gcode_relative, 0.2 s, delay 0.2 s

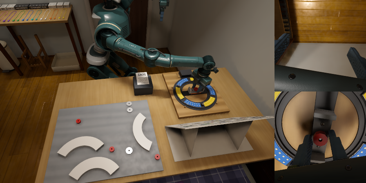R 619 -409 63, 0 0 -100, 57 -82 0, 32. L 389 150 266, 0 0 -100, 0 100 0, 110. Base. Camera 277 -1088 792, -3 65 -76, 100 6 1

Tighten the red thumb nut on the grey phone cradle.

T1 G91 G1 X0.1 Y0.3 Z-0.1 A0.0 B0.0 C24.0 S31.6
